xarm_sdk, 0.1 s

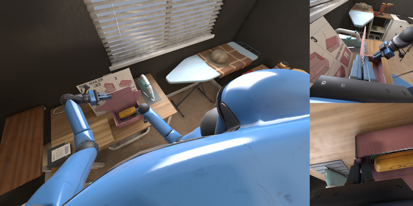R 505 -105 68, 47 1 -88, -2 100 0, 9. L 607 72 260, 4 -90 -44, -100 -2 -4, 7. Base. Camera 91 -30 861, 46 -23 -86, -44 -90 0
right.set_servo_cartesian([505.2, -104.7, 68.1, -179.9, 27.8, -178.8])
right.set_gripper_position(83)
left.set_servo_cartesian([607.1, 71.9, 260.2, -174.9, -64.0, -93.1])
left.set_gripper_position(67)
base.move(0.0, 0.0, 0.0)

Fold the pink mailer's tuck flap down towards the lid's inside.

right.set_servo_cartesian([505.3, -104.5, 66.9, -179.9, 27.8, -178.7])
right.set_gripper_position(2)
left.set_servo_cartesian([603.1, 71.4, 258.8, -158.9, -62.4, -107.5])
left.set_gripper_position(70)
base.move(-0.1, -0.1, 0.0)
